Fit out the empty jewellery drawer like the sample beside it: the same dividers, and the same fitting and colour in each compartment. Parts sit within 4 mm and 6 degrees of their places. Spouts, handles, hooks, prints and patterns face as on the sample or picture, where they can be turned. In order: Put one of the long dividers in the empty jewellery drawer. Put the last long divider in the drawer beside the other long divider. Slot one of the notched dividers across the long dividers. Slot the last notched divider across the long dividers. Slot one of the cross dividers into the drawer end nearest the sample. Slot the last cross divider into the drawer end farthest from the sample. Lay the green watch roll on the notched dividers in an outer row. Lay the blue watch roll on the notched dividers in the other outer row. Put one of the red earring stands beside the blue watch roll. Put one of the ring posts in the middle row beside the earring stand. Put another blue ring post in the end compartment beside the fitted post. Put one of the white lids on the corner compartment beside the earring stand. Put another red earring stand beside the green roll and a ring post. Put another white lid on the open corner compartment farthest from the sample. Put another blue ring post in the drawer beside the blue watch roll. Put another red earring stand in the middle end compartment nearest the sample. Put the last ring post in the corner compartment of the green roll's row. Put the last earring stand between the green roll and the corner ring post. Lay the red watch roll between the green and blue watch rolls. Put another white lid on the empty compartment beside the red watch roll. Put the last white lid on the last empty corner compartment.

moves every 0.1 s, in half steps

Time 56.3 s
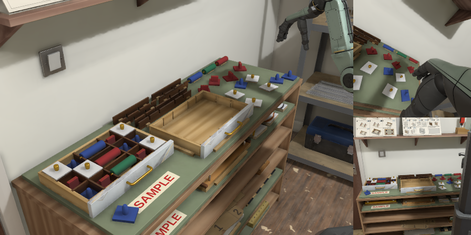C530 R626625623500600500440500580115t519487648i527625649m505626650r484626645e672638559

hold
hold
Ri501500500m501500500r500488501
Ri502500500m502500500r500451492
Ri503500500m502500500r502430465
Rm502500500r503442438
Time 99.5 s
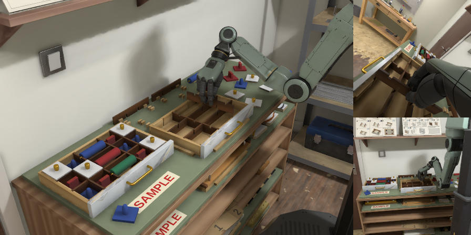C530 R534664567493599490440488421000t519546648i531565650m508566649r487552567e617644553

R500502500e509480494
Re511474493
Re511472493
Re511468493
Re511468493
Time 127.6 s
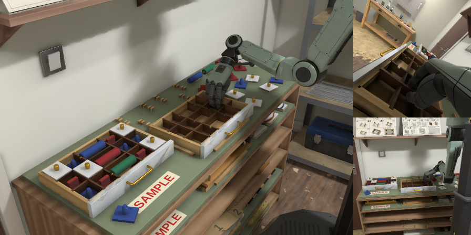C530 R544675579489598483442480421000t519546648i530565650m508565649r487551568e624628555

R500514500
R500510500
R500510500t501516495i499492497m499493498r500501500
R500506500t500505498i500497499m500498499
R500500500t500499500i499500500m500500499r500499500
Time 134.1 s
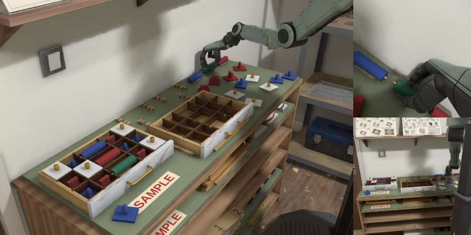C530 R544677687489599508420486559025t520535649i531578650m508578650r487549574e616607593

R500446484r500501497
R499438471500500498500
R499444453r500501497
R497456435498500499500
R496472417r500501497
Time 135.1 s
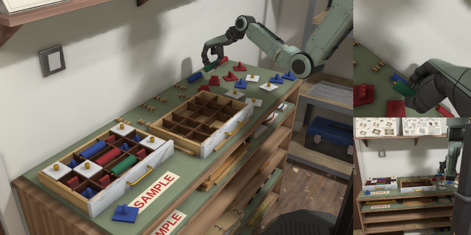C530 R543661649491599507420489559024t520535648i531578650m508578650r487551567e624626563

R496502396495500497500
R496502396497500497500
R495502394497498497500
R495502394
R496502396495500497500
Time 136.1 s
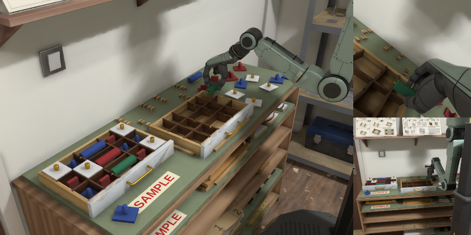C530 R542661591496600503420495559024t520535648i531578650m508578650r487551567e641634534

R494502399497500497500
R496502396
R496500396496500499500t500509498i499494498m500495498
R496500396496500499500
R497504400497498497500
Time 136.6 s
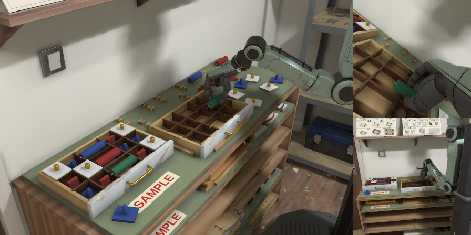C530 R541661562498600502420497560024t519535649i531578650m508578650r487551567e648634531

R497508408
R496516425
R497526453496500499500
R499528480
R499516494
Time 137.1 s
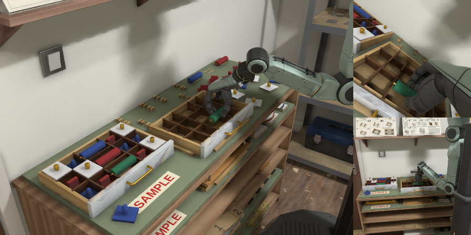C530 R540666545500600501420499560024t519534649i531577650m508578649r487551567e650634531

hold
hold
R502502501503500503500
R505504503506500507500
R505506503503500505500
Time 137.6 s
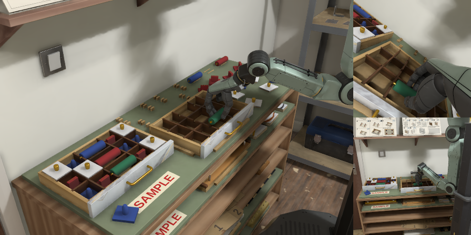C530 R541667545497600502420496559024t519534649i531577650m508578649r487551567e652634531

R500506502
R498512500
R500516500
R500516500
R502514500
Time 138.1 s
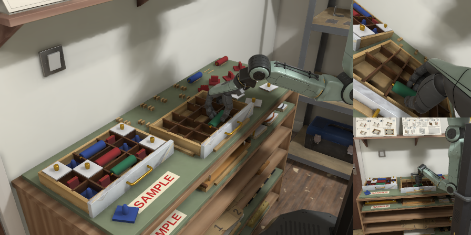C530 R540671546496600503420496559017t519539648i531574649m508576649r487551567e654634531

R502510500i500499500m500498500
R500510502t501502500i500501501m500500501r500500501
Rt500500501i499500500m500499500r500500501
R498506500t500499500i500500499m500500499r500500499
R498500500i500500499m500501499r500500499
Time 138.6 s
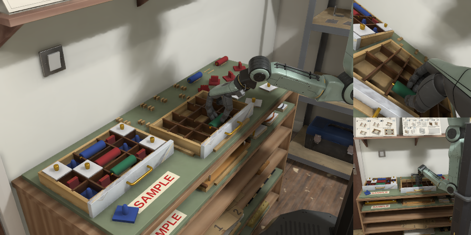C530 R541671545496600503420495559018t519537648i530574649m508574648r487551568e654634531

R500496500t500500499m500502500
R500496500i500501500m500502500
Rt500497500i500503500m500503500
Rt500496500i500504500m500504500
Rt500495501i500504501m500504501r500499504
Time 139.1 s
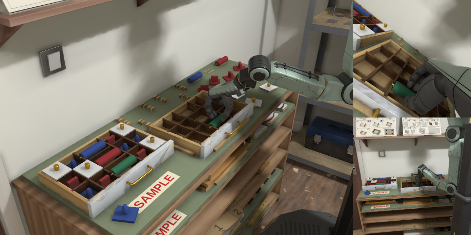C530 R541671546496600503420495559024t519535648i530577648m508578648r487551567e654634531

Rt500496500i500504501m500504501r500498506
R500496500t500496501i500504501m500503501r500499508
R500480502t500494501i500506501m500505501r500499507
R500462508r500499506
R495456538500500502500r500499504
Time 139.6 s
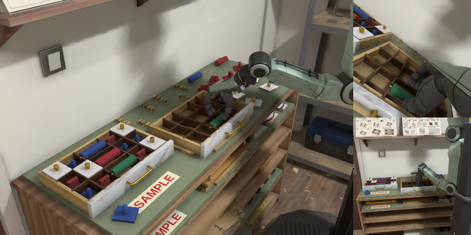C530 R541666546496600503420495559038t519528649i530585650m508585650r487549577e653634531

R490462570
R487478592i500501500m500501500
R485492602502500501500
R484498607
R486500606504500501500
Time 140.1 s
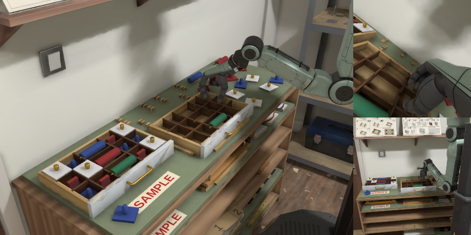C530 R537661571495600503420494559041t519527649i530586650m508586650r487549579e645634532

R486498606505500503500
R486500606
R484500607503502503500
R484500605
R486500604503500503500
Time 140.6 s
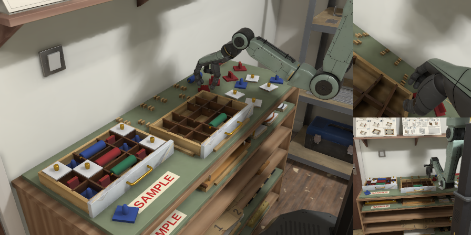C530 R533661601493600504420492559041t519526649i530586650m508586650r487549579e633633540

R486498606505500503500
R486498606
R484500605503500503500
R484500605503500503500
R486500604
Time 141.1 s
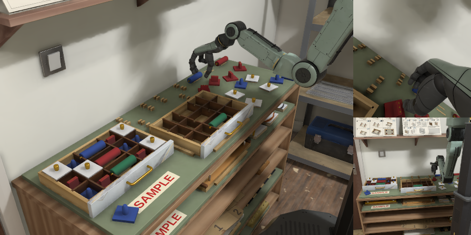C530 R528661630491599506420489559041t519526649i530586650m508586650r487549579e621628555

R485502602503502503500
R483506603
R486520596504500501500
R487536581504500501500
R491546549
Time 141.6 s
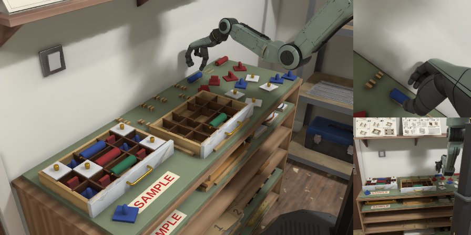C530 R525665657489599508420487559041t519526649i530586650m508586650r487549579e612618573

R495542522
R497526505
hold
hold
hold
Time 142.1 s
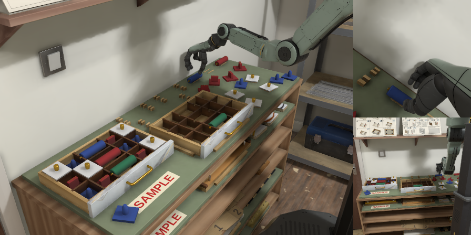C530 R524671661489599509420486559041t519526649i530586650m508586650r487549579e611617575

hold
hold
R498500499
hold
hold
hold
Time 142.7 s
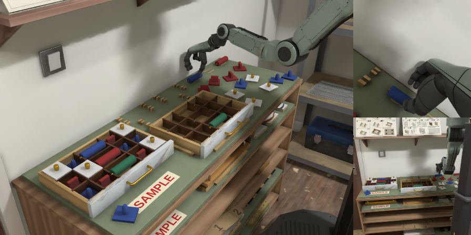C530 R524671661489599509420486559041t519526649i530586650m508586650r487549579e611617575

R501508498
R503516495
R503524495
R500528500t500503500i500498500m500499500
R500528500t500507500i500494500m500495500
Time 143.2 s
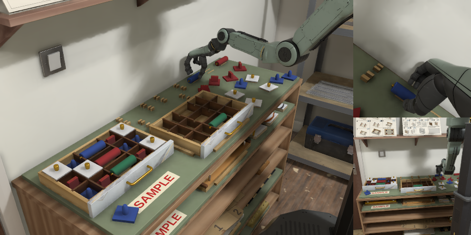C530 R524677660489599508420486559038t519528649i530585650m508586650r487549579e612617575

R500522500
R502514500t500506500i500494500m500495500
Rt500505500i500494500m500495500
R500500500t500500499i500499499m500495500
Rt500502499i500498499m501500500
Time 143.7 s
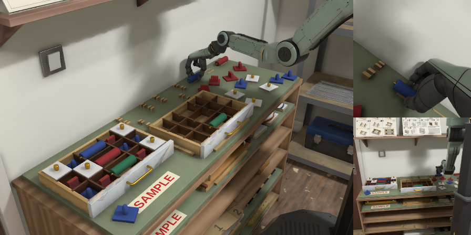C530 R524679660489599509420486559027t519532649i531579650m508579650r487549579e611617575

Rt501507498i500497499m500500499
Rt501512498i500495500m500498499r500500497
Rt501513497i499494499m499495498
Rt501511497r500500496
R500496500i499493498r500500497
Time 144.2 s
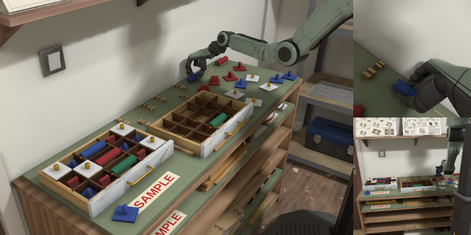C530 R524679660489599509420486559025t519535648i531579650m508579649r487549575e611617575

R500480500t501510498r500500497
R499460496r500500497
R498440482r500501497
R495430462498500499500
R491440436m500496499r500501497
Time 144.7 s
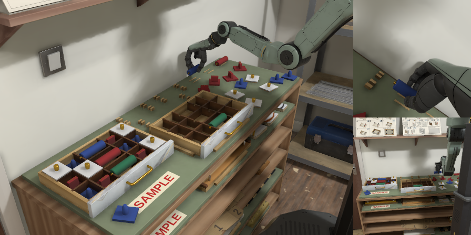C530 R524665654489599508420486559025t519535649i531578650m508579649r487550571e613619572

R486458415497500497500
R484478401497500495500r500501497
R484490397
R484498399497498497500
R486502398495498495500
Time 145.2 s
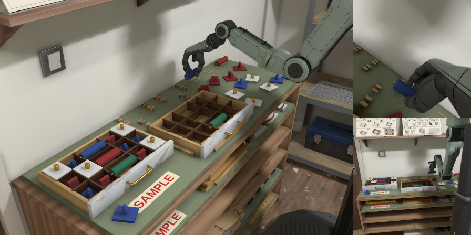C530 R520661627492600506420490559025t519535649i531578650m508579650r487551568e616625558

R486502398495500495500
R484502397497500495500
R484500397497500497500
R484500399495500497500
R484502399495500495500
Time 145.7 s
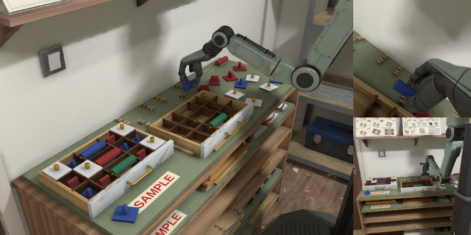C530 R516661598496600503420495560025t519535649i531578650m508579650r487551568e619629546

R484500401
R486502400497498497500
R484500401495498497500
R486506407495500497500
R489514420
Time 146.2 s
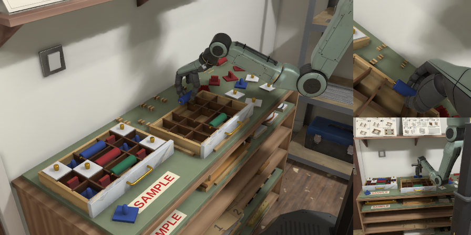C530 R512662572499600501420498560025t519535649i531578650m508579650r487551568e620630538

R492524448
R496528476
R499520494
hold
hold
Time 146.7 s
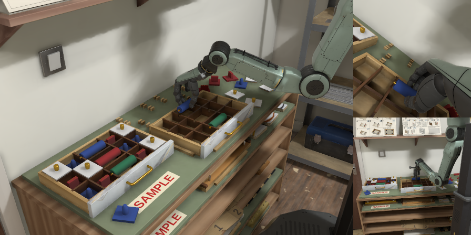C530 R511667567499600501420499560025t519535649i531578650m508579650r487551568e621630536

R500498500
R500498500500500498500
hold
R500500500500500502500
R504504501504500507500
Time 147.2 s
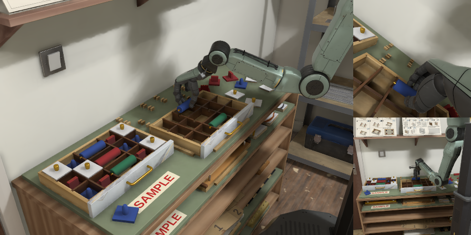C530 R511667567499600501420498559025t519535649i531578650m508579650r487551568e621630536

R506506501506500507500
R504506499
R500508500
R500514500
R500516500
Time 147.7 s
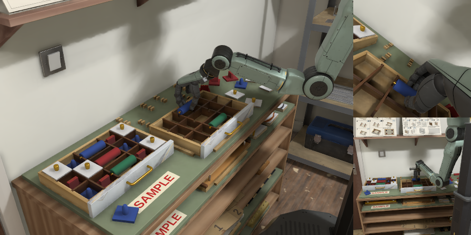C530 R512669567496600503420495559025t519535649i531578650m508579650r487551568e624631535

R500514500
R500512500
R500508500t502511497r500501500
R500504500t501505499i499497499m500498499
R500500500t499500500i500499500m500500501r500499500
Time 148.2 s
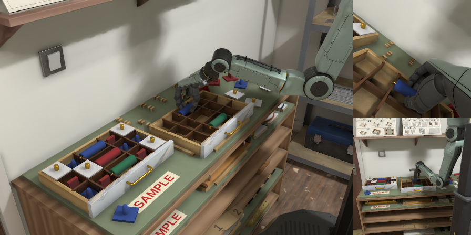C530 R512672567496600503420495559025t519535649i531579650m508579650r487551568e624631535

R500494500t500499500i500501500m500501500r500499500
R500490500
R500490500t500498500i500502500m500502500r500500501
Rt500495500i500504500m500505500r500499506
Rm500504500r500497507
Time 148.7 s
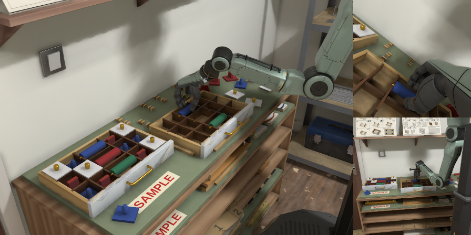C530 R512670567496600503420495559032t519531649i531582650m508583650r487549571e624631535

Rm500501500r500498508
Rr500500506
hold
Rr500500502
R502500501r500500501
hold
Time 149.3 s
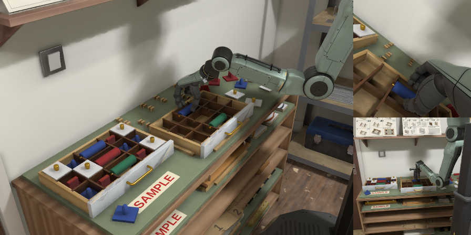C530 R512670567496600503420495559035t519529649i531583650m508583650r487548579e624631535

hold
hold
R500496500t500497500i500503500m500503500
R500492500
hold
hold
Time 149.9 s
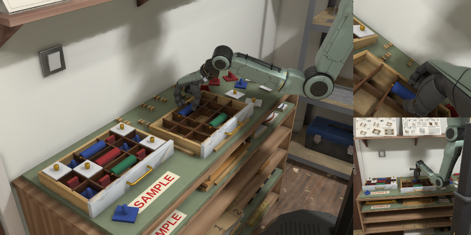C530 R512669567496600503420495559040t519527649i531586650m508586650r487549579e624631535

hold
R500484500
R500466500
R500454500
R500456498
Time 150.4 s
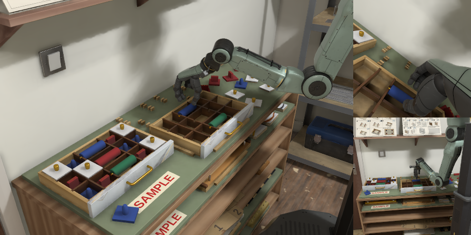C530 R512662567496600503420495559041t519526649i531586650m508586650r487549579e623631536

R500472498
hold
hold
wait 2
Rt500495501i499506501m500496497
Rt500484502i496519502m499480484
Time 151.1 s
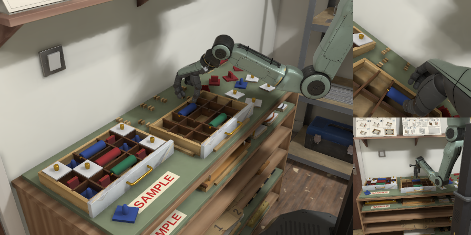C530 R512660567496600503420495559044t519524649i530590651m508583648r487549579e622631536

Rt501471501i495529501m499469464
Rt501468498i492527498m500473454
Rt501477497i493519496m501488464
Ri494510497m501498478
Rm500500490
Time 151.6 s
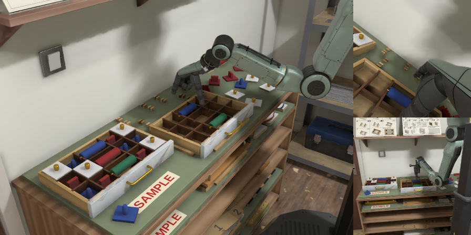C530 R512660567496600503420495559081t520488648i520624649m508552593r487549579e622631536

Rm500500495
hold
Rm500500499
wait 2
R509500520500504500500t499506501i500497501
R518498543500510500500t499509501i500494501
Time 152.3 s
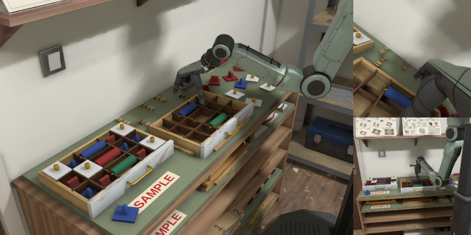C530 R513660570496600503421495561077t520491648i519621650m508552590r487549579e622631536

R528498565498518500500t500511501i500491501
R534500582498524500500t500511500i500491500
R538500592500530498500t500511500i500491500
R539500594500534498500t500510500i500490500
R536500592500534500500t500510500i500490500
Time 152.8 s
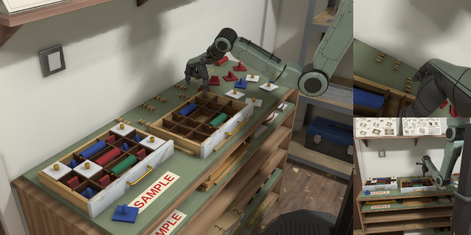C530 R523660593497600502440497580051t520508649i519605650m508552590r487549579e623631540

R536500590501536498500t500511500i500490500
R537498588501536498500t500510500i500490500
R535498584500536500500t500509500i500490500
R534500582500536498500t500509500i500489500
R535498584500534498500t500509500i500489500
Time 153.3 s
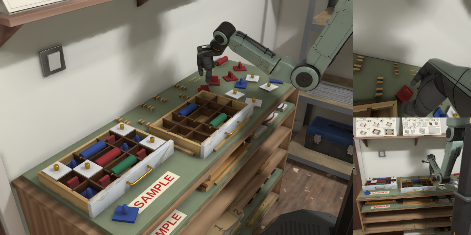C530 R533660617499600501470499595028t520523649i520589650m508552590r487549579e619629547

R535498586500534500500t500510500i501489500
R536498588502536500500t500510500i500493500
R538500590500536498500t500504500i500493500
R538504592500534498500t500504500i500496500
R536514588500530500500t500503499i501495499m500500499
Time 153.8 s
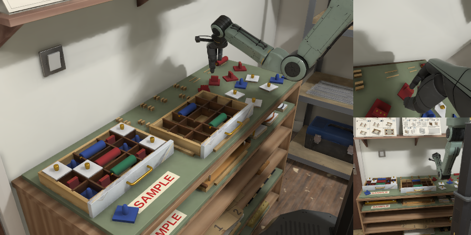C530 R543660642500600500503500600013t520533649i520578651m508552590r487549579e613624558

R533528578500524500500t500502500i500499500m500501500
R522536550502518500500t500501500
R510536524502512500500i500501500
R501524506
hold
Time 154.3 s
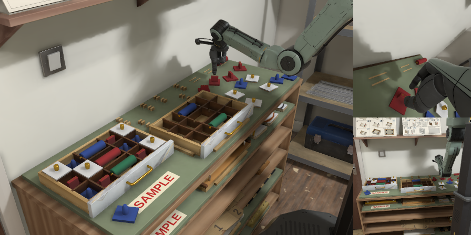C530 R547668652500600500515500599011t520535649i521577650m508553590r487549579e611621564

hold
hold
R503508497m500499500
R505516495500498500500
R503524497
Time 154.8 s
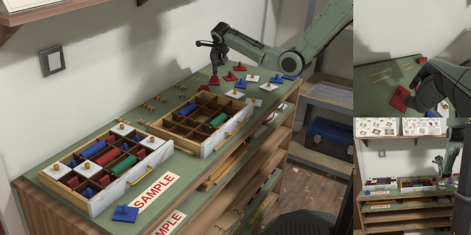C530 R548670652500600500515500599011t520535649i521577650m508552590r487549579e612622563

R500526500t500503500i500499500
R500526500t500506500i500495500
R500524500
R500514500t499505500i500495500
Rt500505500i501495500
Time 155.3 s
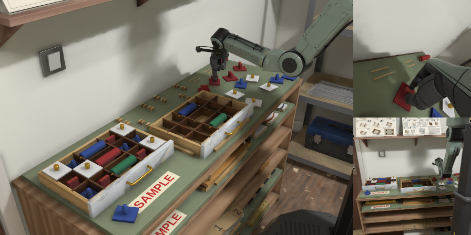C530 R548676652500600500514500599002t519541649i521572650m508552590r487549579e612622563

Rt500505500i501495500
Rt500501500i500499500
Rt500505498i500496498m500500499r500500499
Rt501508497i501492497m500500496r500500497
R500498498t501510497i501490497r500500496
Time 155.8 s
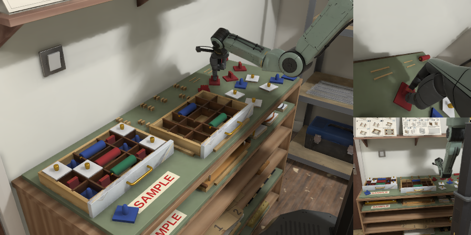C530 R548676652500600500514500599000t519543649i521570650m508552587r487549577e612622563

R500480498500498500500t501509497i501491497m500500496
R497460497500494500500m500500496r500500497
R494442483500486500500i501492498m500500496r500500497
R488432466500478500500t501508498m500500496r500500497
R480440443500472500500m500500496r500501497
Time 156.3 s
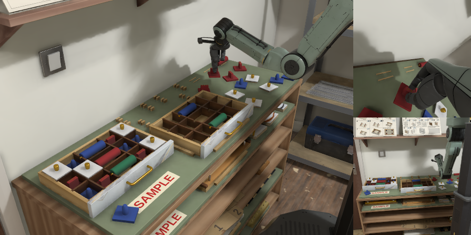C530 R546662646499600501501499600000t519543648i521570650m508553581r487549572e613624561

R474456426500468500500m500500496r500501497
R472476418500466498500m500500497r500501497
R473490420500466500500i501493498m500501497r500501497
R471498423500466500500
R472502425500466500500
